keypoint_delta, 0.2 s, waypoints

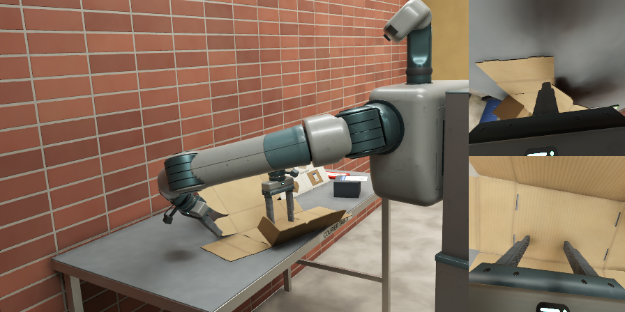R 143 609 1704, 5 100 -6, -78 0 -62, 90. L -95 579 1551, 50 77 39, -65 4 75, 0. Base. Camera 624, -1 20 98, 100 6 0

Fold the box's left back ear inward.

R502509499505501503498501496 L436514561503494509507496500 B500501500
